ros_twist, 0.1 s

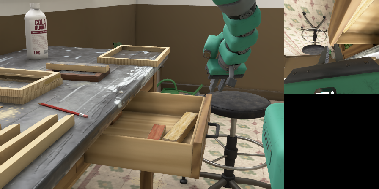R 454 308 136, 56 25 -79, -42 91 -1, 19. Camera -686 281 432, 93 23 -28, 24 -97 2

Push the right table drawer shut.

twist: {linear: {x: 0.091, y: -0.124, z: -0.051}, angular: {x: -0.05, y: 0.16, z: 0.66}}
gripper: {position: 0.019}
